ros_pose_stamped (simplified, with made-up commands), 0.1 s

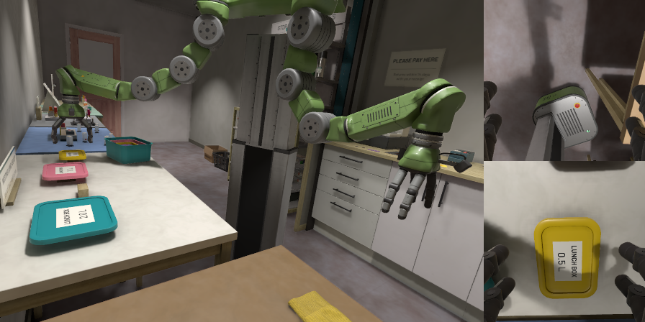R 350 -666 103, 0 1 -100, 90 -43 0, 107, tips 19 -62 147, 18 62 147, -18 61 147, -18 -61 147. L 213 551 136, 0 0 -100, 92 -40 0, 126, tips 18 74 147, 18 -74 147, -18 -74 147, -18 74 147. Base. Camera 947 479 357, -85 -47 -24, -50 86 10
right_pose: {position: {x: 0.3503, y: -0.6658, z: 0.1029}, orientation: {x: -0.846, y: -0.533, z: -0.001, w: 0.002}}
right_gripper: {position: 0.1073}
right_thumb: {thumb_x: 0.0189, thumb_y: -0.0618, thumb_z: 0.1470}
right_index: {index_x: 0.0184, index_y: 0.0615, index_z: 0.1470}
right_middle: {middle_x: -0.0184, middle_y: 0.0614, middle_z: 0.1472}
right_ring: {ring_x: -0.0184, ring_y: -0.0612, ring_z: 0.1470}
left_pose: {position: {x: 0.2130, y: 0.5509, z: 0.1363}, orientation: {x: 0.837, y: 0.547, z: -0.001, w: 0.001}}
left_gripper: {position: 0.1261}
left_thumb: {thumb_x: 0.0184, thumb_y: 0.0740, thumb_z: 0.1466}
left_index: {index_x: 0.0184, index_y: -0.0741, index_z: 0.1465}
left_middle: {middle_x: -0.0184, middle_y: -0.0741, middle_z: 0.1465}
left_ring: {ring_x: -0.0184, ring_y: 0.0741, ring_z: 0.1465}
base: {forward: 0.0000, left: 0.0000, turn_left: 0.000}

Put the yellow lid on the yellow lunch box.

right_pose: {position: {x: 0.3517, y: -0.6653, z: 0.0623}, orientation: {x: -0.846, y: -0.533, z: -0.001, w: 0.002}}
right_gripper: {position: 0.1076}
right_thumb: {thumb_x: 0.0188, thumb_y: -0.0615, thumb_z: 0.1469}
right_index: {index_x: 0.0184, index_y: 0.0615, index_z: 0.1469}
right_middle: {middle_x: -0.0184, middle_y: 0.0615, middle_z: 0.1471}
right_ring: {ring_x: -0.0184, ring_y: -0.0612, ring_z: 0.1469}
left_pose: {position: {x: 0.2155, y: 0.5506, z: 0.1361}, orientation: {x: 0.837, y: 0.547, z: -0.002, w: 0.000}}
